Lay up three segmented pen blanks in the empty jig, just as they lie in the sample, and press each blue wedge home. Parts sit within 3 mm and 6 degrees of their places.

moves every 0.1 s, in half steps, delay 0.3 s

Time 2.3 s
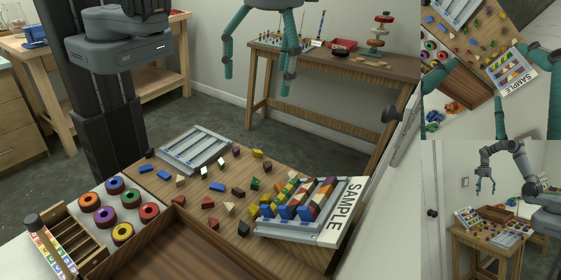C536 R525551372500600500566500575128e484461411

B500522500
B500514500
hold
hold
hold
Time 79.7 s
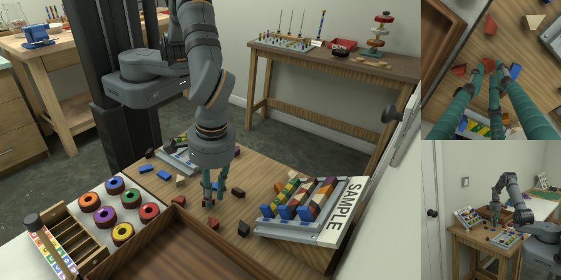C536 R498620358499600502436498576026e487513405

R490488552500564500500e497484547
R486488566502582501500e497482559
R485490572502592501500
R485492572502592501500
R485496572502592501500
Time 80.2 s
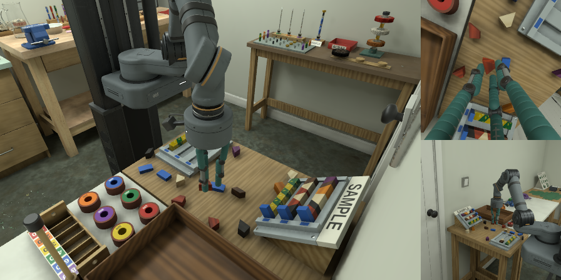C536 R497613363500600501454499589026e485508413

R485496572502592501500
R485498572502590501500
R485500572502590501500
R485502572502592501500
R485504575502594501500
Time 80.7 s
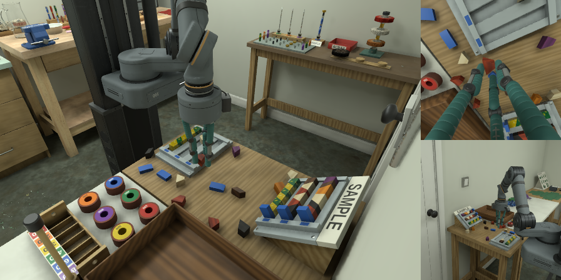C536 R493611385501600501546499589026e483501431

R486506573502592501500
R487506569502588501500
R488508556502574501500
R491510542500554500500
R497506521500528500500
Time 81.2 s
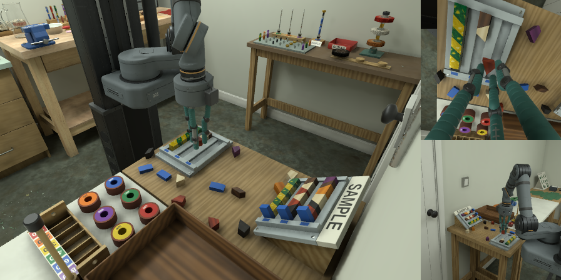C536 R488611405502600500598498522026e480496447

R499502506
hold
hold
R500516500
R500532500503498499500
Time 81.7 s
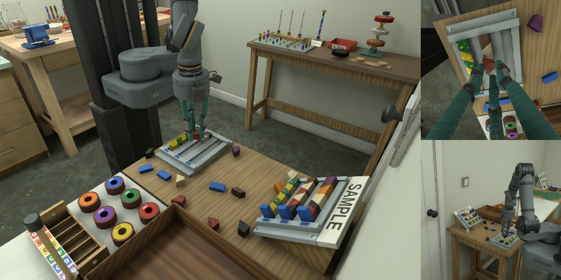C536 R486613415502600499598498480026e479494454

R501534498
R501524498500500500500
R502514504
R504510505
hold
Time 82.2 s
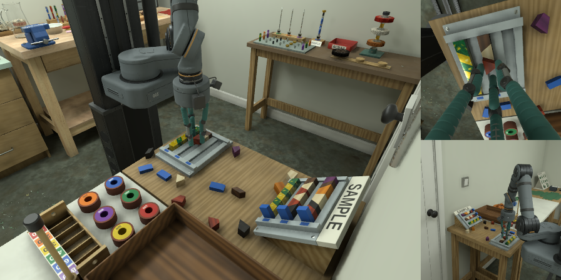C536 R486618415502600501598499481026e480496449

R502500501
hold
hold
R500500500500500500512
hold
